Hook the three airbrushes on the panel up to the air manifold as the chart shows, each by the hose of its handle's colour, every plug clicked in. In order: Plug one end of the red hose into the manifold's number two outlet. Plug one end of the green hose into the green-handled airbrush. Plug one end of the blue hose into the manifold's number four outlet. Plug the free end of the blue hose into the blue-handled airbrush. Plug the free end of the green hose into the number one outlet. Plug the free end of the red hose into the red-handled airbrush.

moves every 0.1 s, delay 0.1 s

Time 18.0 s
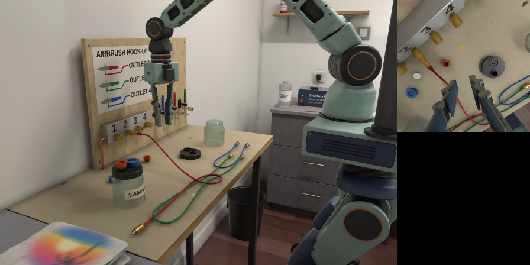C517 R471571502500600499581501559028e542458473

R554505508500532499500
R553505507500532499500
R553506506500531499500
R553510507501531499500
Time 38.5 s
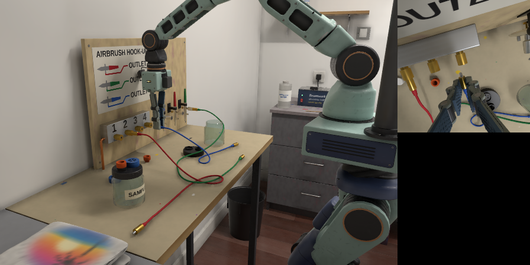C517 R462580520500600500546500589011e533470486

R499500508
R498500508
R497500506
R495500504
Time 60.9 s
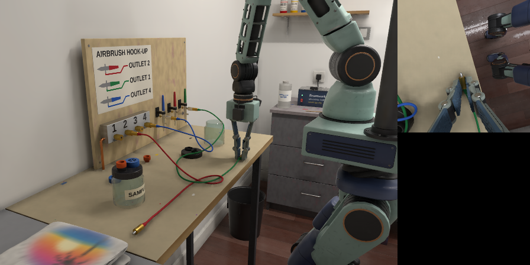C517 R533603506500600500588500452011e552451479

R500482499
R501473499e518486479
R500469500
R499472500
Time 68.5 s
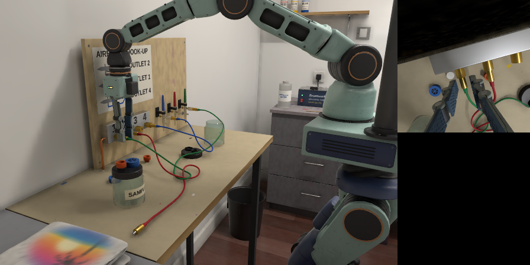C517 R440579488500600500545500589028e522484472

R510476484500494500500
R513476474500489500500
R514485461500482500500
R514494453500477500500
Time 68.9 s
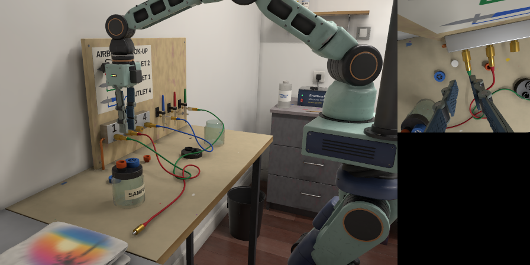C517 R444569480499600500534500594028e527475468

R512499451500476499500
R512499451500475499500
R513500450500475499500
R513499450500475500500
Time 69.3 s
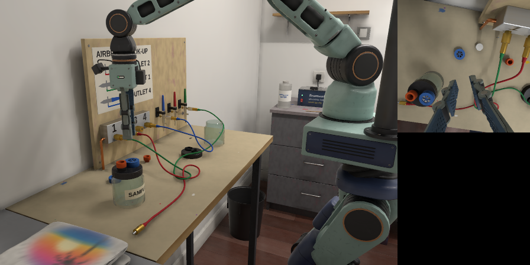C517 R450569458500600500498500600028e532469460

R513499451500475500500
R512499451499475499500
R513500450499475499500
R513500449500475500500
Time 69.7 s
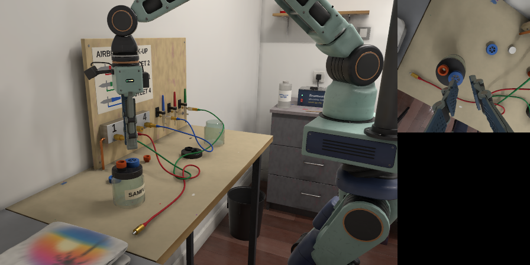C517 R455568437500600500461500592028e536466453

R513501450500475500500
R512505451500475500500
R511515455500477500500
R511524458500479500500
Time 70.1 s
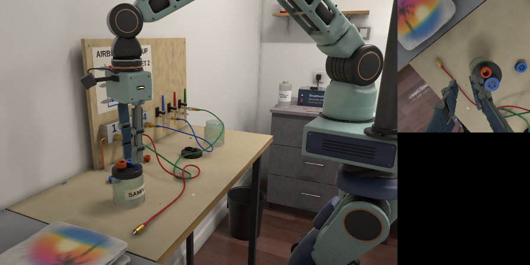C517 R461570415500600500430499571028e537467446

R509531465499483500500
R507534473499487499500
R505529481500490500500
R503520487500493500500
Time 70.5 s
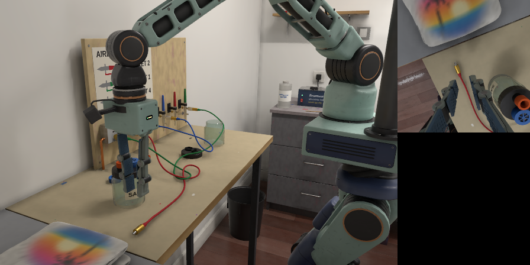C517 R464583401501600500415500552028e534473440

R502509493e500504494
hold
hold
hold
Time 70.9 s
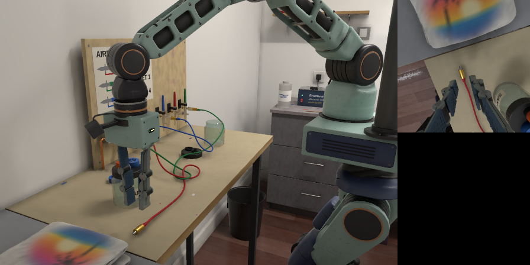C517 R465587399500600500413500549028e533476437

R500508499
R501517499
R502524498
R503527498
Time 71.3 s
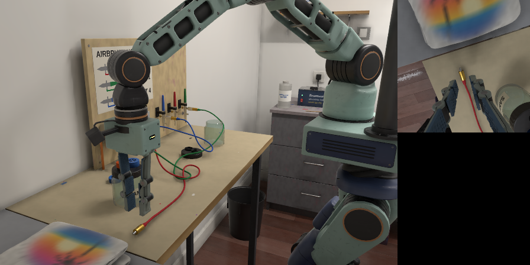C517 R465591399500600500413500549028e532478436

R502524499
R501518500
R500511500
R500508500
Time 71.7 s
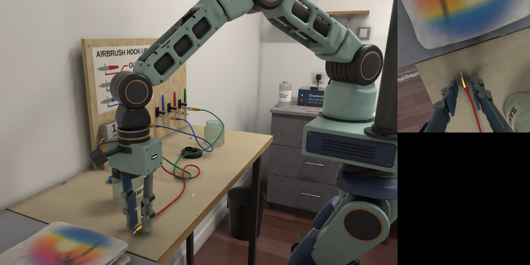C517 R466601398500600500413500549028e530483435

hold
hold
R500500500500499501490
R500500500500499500472
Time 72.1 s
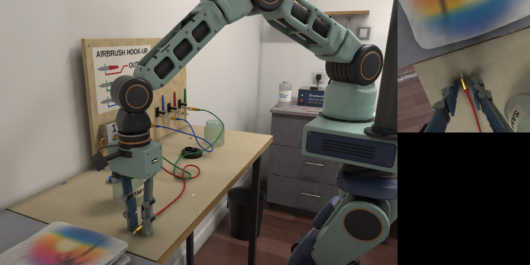C517 R466603398500600500413500549028e529484434

R500500500500500500500
hold
hold
hold
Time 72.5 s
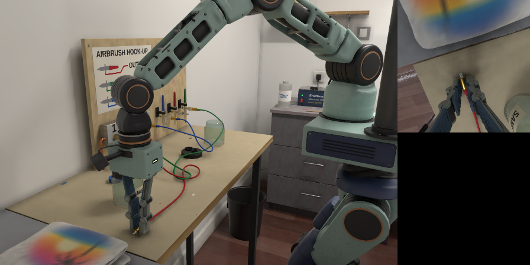C517 R466603398500600500412500548012e530484434

R500499500
R500491500
R500482500
R500472500
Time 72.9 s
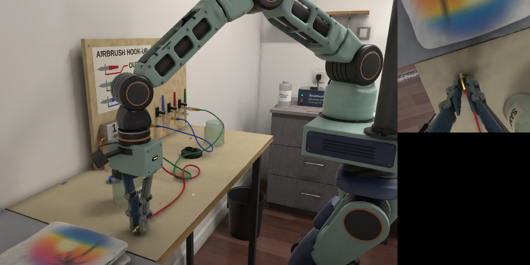C517 R466600398500600500412500548011e530483435

R500468500
R500471500
R500480500
R500490500
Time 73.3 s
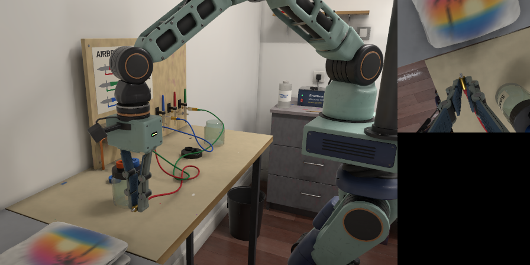C517 R466588398500600500412500548011e533476436

hold
hold
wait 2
R501490505500502500500
R502479511500503500500
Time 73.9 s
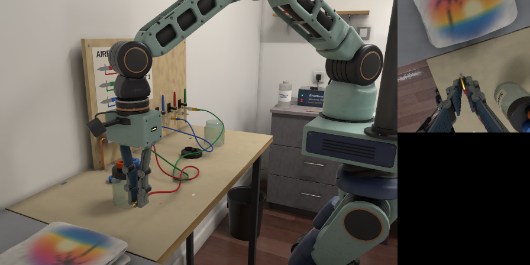C517 R466586398500600500412500548011e534475437

R503467518500504500500
R505460522500506499500
R505455524500507499500
R505454524500506499500
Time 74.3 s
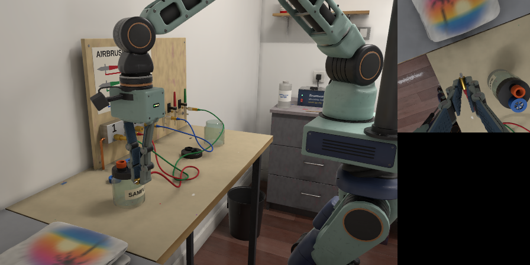C517 R467576404499600500415500553011e539466442

R505454524500506500500
R506455525501507500500
R506456528501508499500
R506458531500508499500
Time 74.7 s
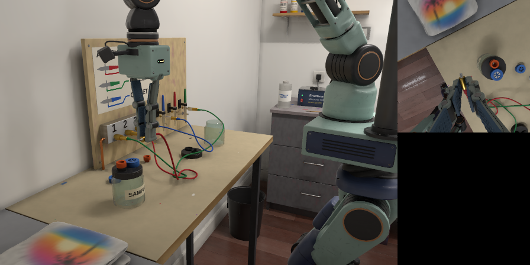C517 R470553416499600500422499562011e547456449

R506462535500510499500
R508467540500511499500
R509474544500512499500
R510480547501512500500
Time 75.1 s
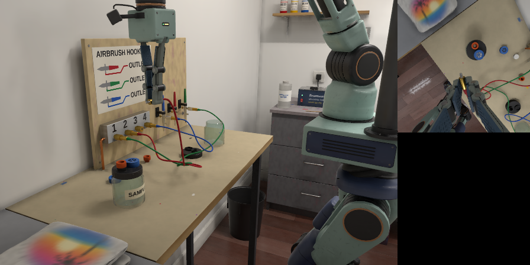C517 R473537431500600499431500573011e556449456

R511487549501513500500e518490511
R511493550500514499500
R510498551500514499500
R510500553501514500500
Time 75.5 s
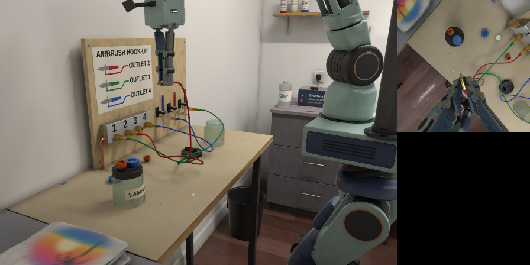C517 R477530452500600499447500585011e564444462

R511500552501514500500
R512499551500514499500
R511500552500514499500
R511500552501514500500
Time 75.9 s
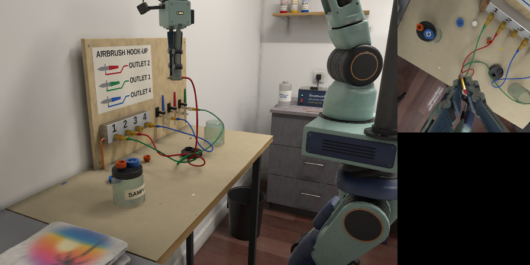C517 R481530471500600500463500593011e568442468

R511500551501514500500
R511501552501514500500
R510504551500514500500
R510507551500514500500
